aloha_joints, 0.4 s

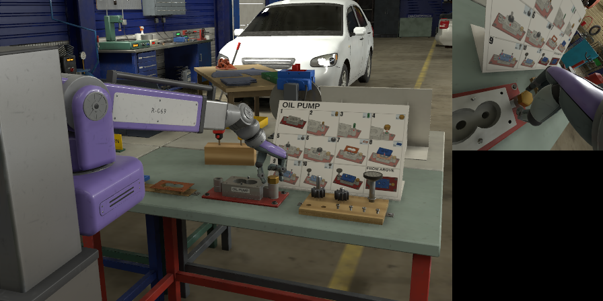R joints 20 77 76 -26 -48 45, 636 -264 71, -1 0 -100, 60 -80 -1, 21, tips 15 20 122, 15 76 123, 7 35 80, -8 30 74, -18 31 66. Torso joints 659. Base. Camera -775 -639 563, 90 34 -27, 34 -94 -3
[0.350, 1.342, 0.076, -0.452, -0.845, 0.789, 0.23, 0.015, 0.020, 0.122, 0.015, 0.076, 0.123, 0.007, 0.035, 0.080, -0.008, 0.030, 0.074, -0.018, 0.031, 0.066, 0.659, 0.000, 0.000, 0.000]

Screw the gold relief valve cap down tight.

[0.521, 1.344, 0.080, 0.366, -0.782, -0.627, 0.22, 0.014, 0.019, 0.122, 0.015, 0.076, 0.123, 0.006, 0.037, 0.085, -0.009, 0.032, 0.078, -0.018, 0.033, 0.071, 0.659, 0.000, 0.000, 0.000]
